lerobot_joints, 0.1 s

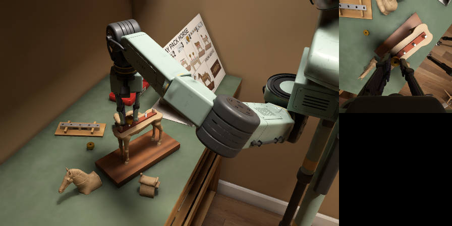R joints -79 116 75 107 61 96 -149, 638 141 197, 0 0 -100, -89 -45 0, 23. Torso joints 606. Base. Camera 228 809 792, 31 -74 -60, -91 -41 2
{"j1.pos": -78.9, "j2.pos": 116.1, "j3.pos": 75.1, "j4.pos": 106.6, "j5.pos": 60.6, "j6.pos": 95.5, "j7.pos": -149.3, "grip.pos": 19, "t1.pos": 606.1, "forward.pos": 0.0, "left.pos": 0.0, "turn_left.pos": 0.0}

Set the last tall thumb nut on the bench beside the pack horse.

{"j1.pos": -78.3, "j2.pos": 114.7, "j3.pos": 73.4, "j4.pos": 105.9, "j5.pos": 61.4, "j6.pos": 97.8, "j7.pos": -149.0, "grip.pos": 11, "t1.pos": 607.3, "forward.pos": -0.1, "left.pos": 0.0, "turn_left.pos": 0.0}
